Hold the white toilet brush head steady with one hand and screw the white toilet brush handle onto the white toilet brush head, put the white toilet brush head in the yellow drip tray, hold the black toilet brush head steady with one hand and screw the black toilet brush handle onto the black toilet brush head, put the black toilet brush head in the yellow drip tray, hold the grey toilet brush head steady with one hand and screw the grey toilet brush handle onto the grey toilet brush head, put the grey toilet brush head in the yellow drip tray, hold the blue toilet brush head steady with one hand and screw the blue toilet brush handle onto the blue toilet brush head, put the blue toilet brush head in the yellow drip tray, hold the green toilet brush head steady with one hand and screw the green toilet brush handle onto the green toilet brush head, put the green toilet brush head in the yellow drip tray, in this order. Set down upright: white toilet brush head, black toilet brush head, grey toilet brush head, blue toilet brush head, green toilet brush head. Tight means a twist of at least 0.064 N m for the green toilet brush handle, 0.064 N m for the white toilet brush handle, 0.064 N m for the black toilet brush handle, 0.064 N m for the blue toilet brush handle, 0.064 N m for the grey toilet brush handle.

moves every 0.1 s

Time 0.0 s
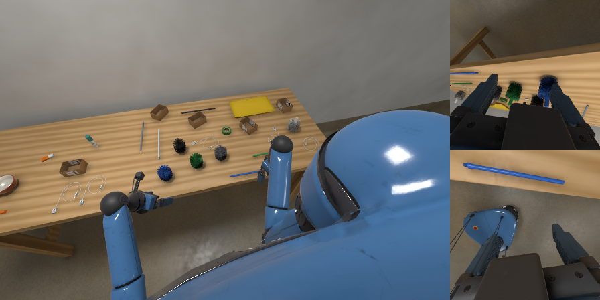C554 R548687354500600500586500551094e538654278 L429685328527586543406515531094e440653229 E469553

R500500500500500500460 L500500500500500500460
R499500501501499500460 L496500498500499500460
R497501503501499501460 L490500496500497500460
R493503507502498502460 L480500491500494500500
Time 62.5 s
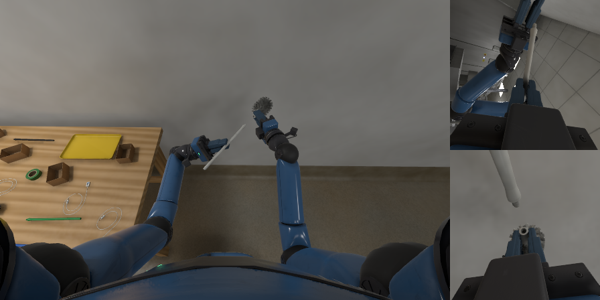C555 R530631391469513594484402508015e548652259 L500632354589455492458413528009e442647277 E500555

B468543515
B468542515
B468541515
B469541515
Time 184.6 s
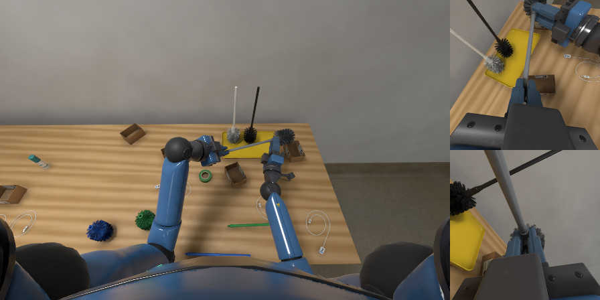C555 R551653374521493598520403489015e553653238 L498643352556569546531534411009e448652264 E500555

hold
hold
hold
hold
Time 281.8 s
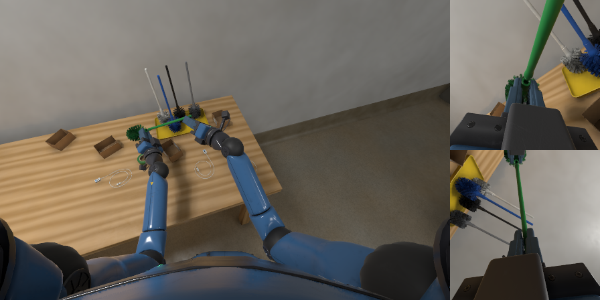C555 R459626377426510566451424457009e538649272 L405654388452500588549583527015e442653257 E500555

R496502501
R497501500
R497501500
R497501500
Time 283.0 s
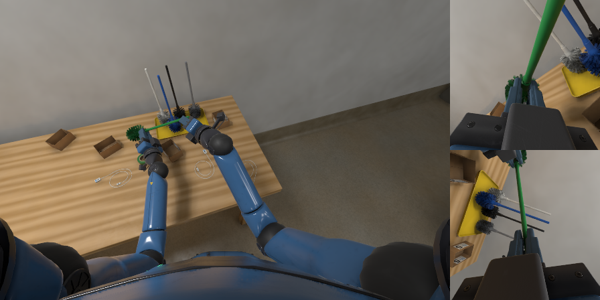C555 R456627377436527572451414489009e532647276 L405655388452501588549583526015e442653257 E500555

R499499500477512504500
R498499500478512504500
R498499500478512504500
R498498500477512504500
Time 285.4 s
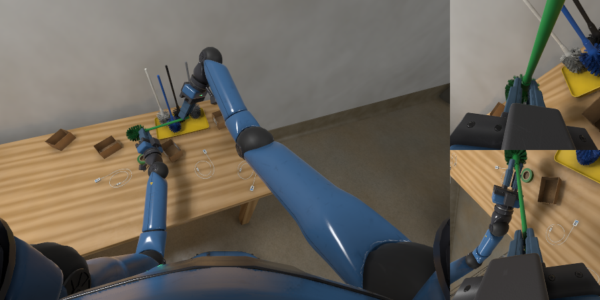C555 R456626380449581472540552576009e517595325 L405655388453501588549583526015e442653257 E500555

R499500500493505502500
hold
hold
R499500500500500500521
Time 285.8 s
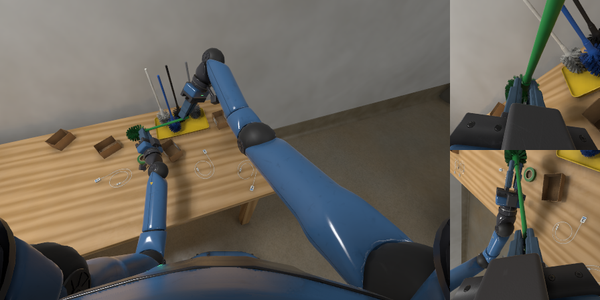C555 R456626380446578469542557570009e518593326 L405655388453501588549583526015e442653257 E500555

hold
hold
hold
hold
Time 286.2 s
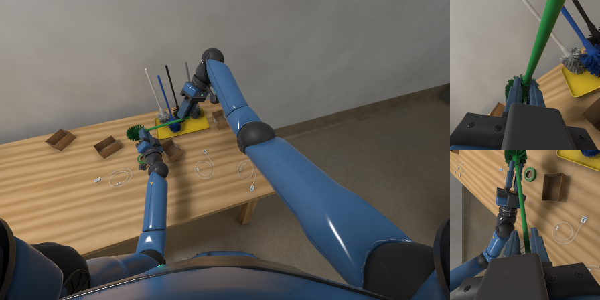C555 R456626380446578468543557570029e518593326 L405654388453500588549583526015e442653257 E500555

R501500499501500500500
R501500499503499500500
R501500499512496501500
R501499498522493502500
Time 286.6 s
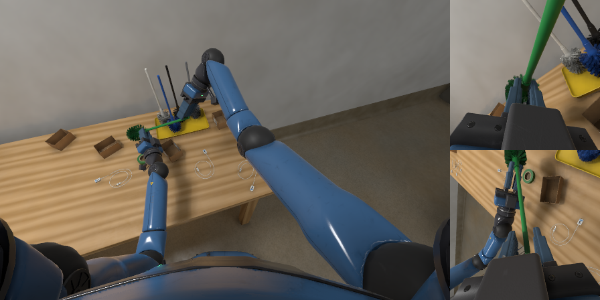C555 R456626380447580474540551576030e518598324 L405655388453500588549583526015e442653256 E500555

R501499497526491503500
R501499497531488504500
R501500498538484506500
R501501498540480507500
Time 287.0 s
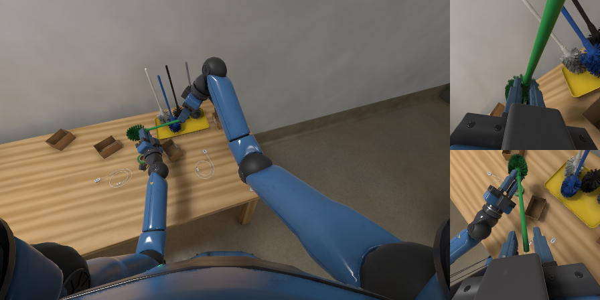C555 R456626379444583500525517595030e520616314 L405654388453500588549583526015e442653257 E500555

R501501498540478507500
R500501499539476507500
R500501500538474506500
R500501500537472506500
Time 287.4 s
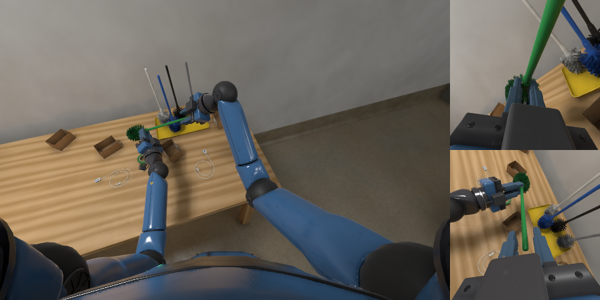C555 R456626379429565526488452587030e526630302 L405654388453500588549583526015e442653257 E500555

R500502500536470505500
R500501501535469502500
R499501501534468500500
R499501501535470498500
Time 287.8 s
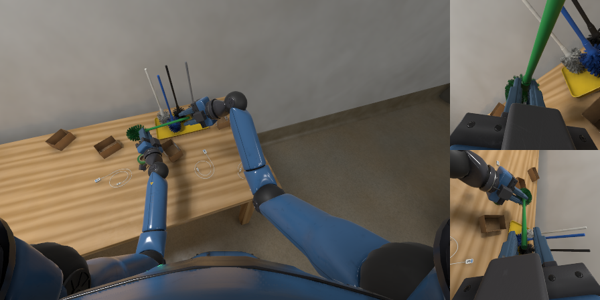C555 R456627379415549519459416536030e531633301 L405654388453500588549583526015e442653257 E500555

R500500500537474495500
R500499499538478494500
R500499499537480494500
R500500499526486495500
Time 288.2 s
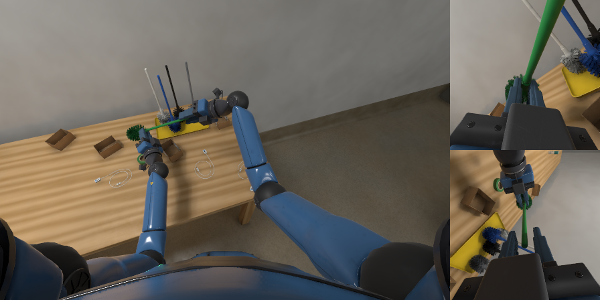C555 R456627379413547515451416478030e532633302 L405655388453500588549583526015e442653256 E500555

R500500500510494498500
hold
hold
R500500500500500500470
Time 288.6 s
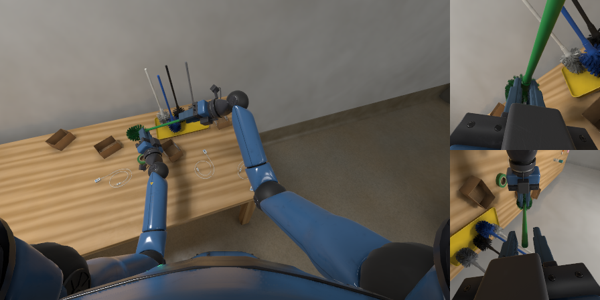C555 R456627379413547515451422460030e532632302 L405655388453500588549583526015e442653256 E500555

hold
R500499499
hold
hold
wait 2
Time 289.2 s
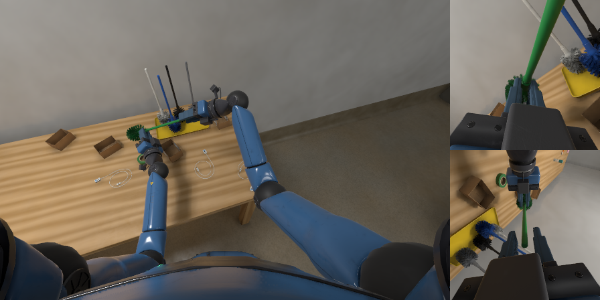C555 R456627379413547515451422460030e532632302 L405654388453500588549583526015e442653256 E500555

hold
hold
hold
R500500500499501500500
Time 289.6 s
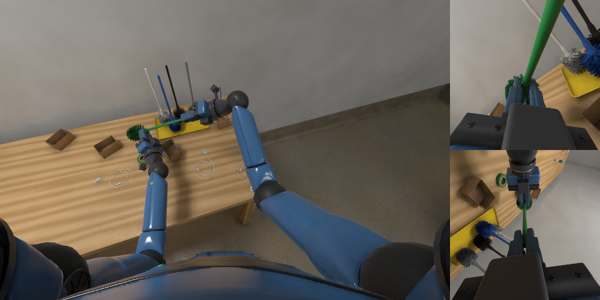C555 R456627379413547515451422461009e532632302 L405654388453500588549583526015e442653257 E500555

R500500500485509503500
R500499500464520506500
R500499500453526508500
R500499500450527509500
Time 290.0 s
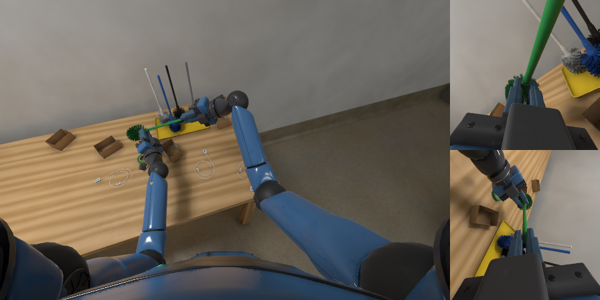C555 R456627379413547515454412512009e532632302 L405654388453500588549583526015e442653257 E500555

R500499500450527509500
R500499500450527509500
R500499499450528509500
R500499499450528509500
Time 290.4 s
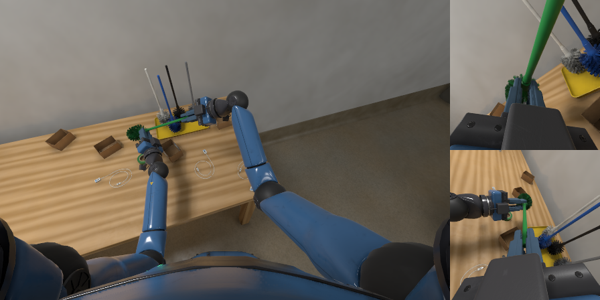C555 R456627379413548515491456590009e532632302 L405654388453500588549583526015e442653257 E500555

R499499500450527509500
R500499500450527509500
R500499500450528509500
R500499500450528510500
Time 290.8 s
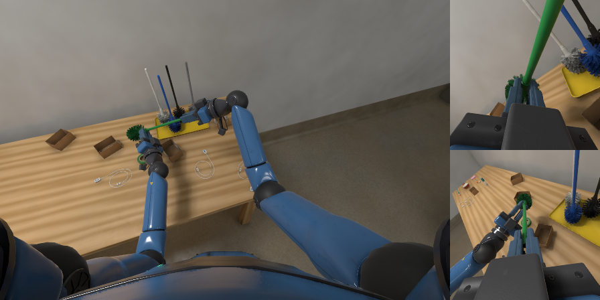C555 R456627379413548515533532589009e531632302 L405655388453501588549583526015e442653257 E500555

R500499500450528510500
R500499500450528509500
R500499500450527509500
R500500500450527509500
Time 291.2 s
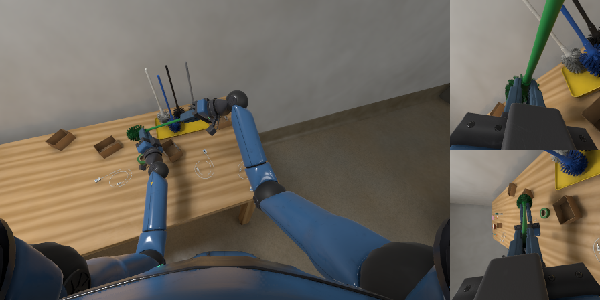C555 R456627379413547514550584521009e531632302 L405654388452500588549583526015e442653257 E500555

R500500500450528509500
R500499500450528509500
R500499500450528509500
R500500500450528509500
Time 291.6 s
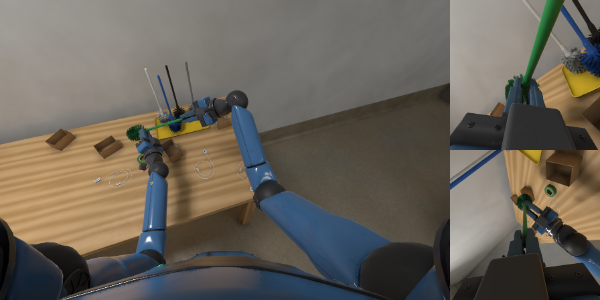C555 R456627379413548515529573438009e531632302 L405654388453500588549583526015e442653257 E500555

R500500500450528509500
R500500500450528509500
R500500500450528509500
R500499500450528509500
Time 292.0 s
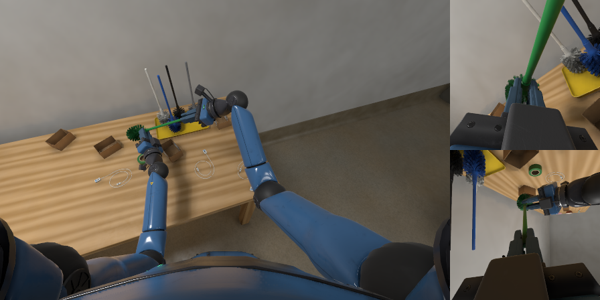C555 R456627379413548514487506401009e531632302 L405654388453500588549583526015e442653257 E500555

R500499500450528509500
R500499500451527509500
R500500500466519506500
R500500500486508503500
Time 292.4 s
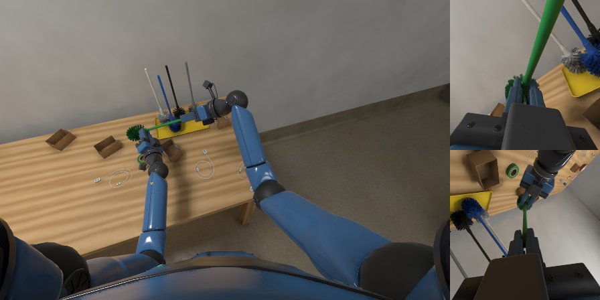C555 R456627379413548514460449424009e531632302 L405654388453500588549583526015e442653257 E500555

hold
hold
R500499499501501500514
R500499499501501500511
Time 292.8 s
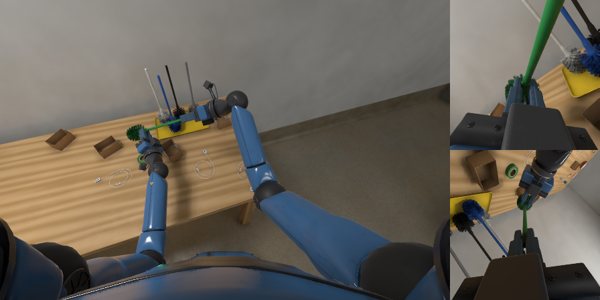C555 R456627379413548515459449425009e531632302 L405654388453500588549583526015e442653256 E500555

hold
R500500500500500501500
R500500500
hold
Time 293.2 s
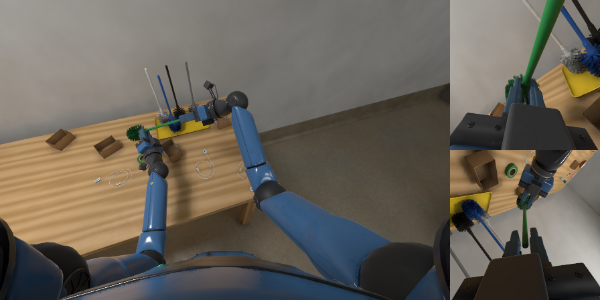C555 R456627379413547515459448425020e532632302 L405654388453500588549583526015e442653257 E500555

R500499500507497499500
R500499500526486495500
R500500499543476492500
R500500499549473492500
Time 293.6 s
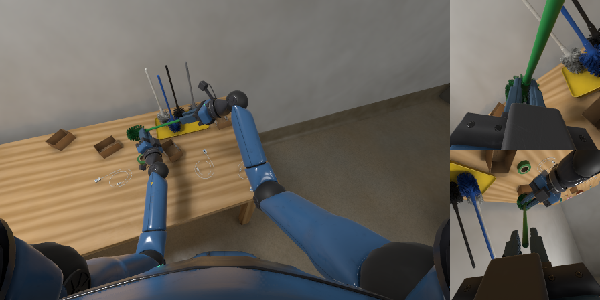C555 R456627379413547515479492402020e531632302 L405654388453500588549583526015e442653257 E500555

R500500500550473492500
R500500500551473491500
R500499500550473491500
R500499499550473491500
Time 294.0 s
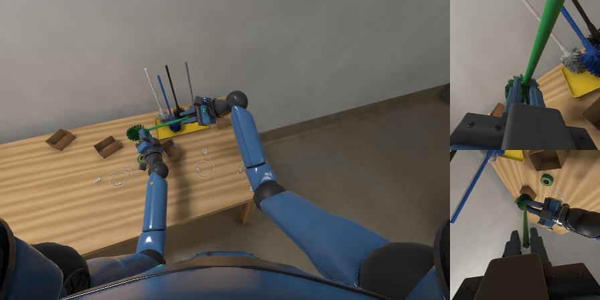C555 R456627379413547515522563426020e531632302 L405654388453500588549583526015e442653257 E500555

R500500500550473492500
R500500500550472492500
R501499500551472491500
R501499500551473491500
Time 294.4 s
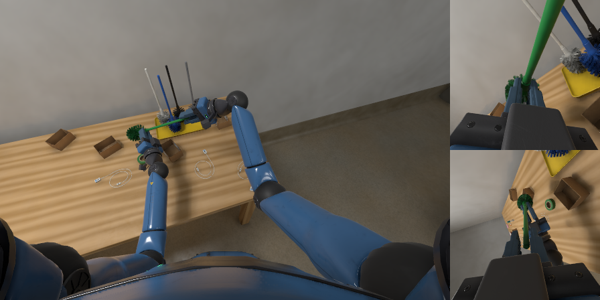C555 R456627379413547515547588494020e532632302 L405654388453500588549583526015e442653257 E500555

R500500499550473491500
R500500499550473491500
R500500500551473491500
R500500500550473492500
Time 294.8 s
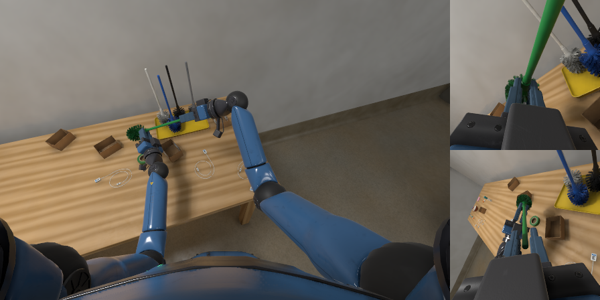C555 R456627379413547515539545580020e532632302 L405654388453500588549583526015e442653257 E500555

R500499499550472491500
R500499500550473491500
R500500500550473492500
R500500499551472491500
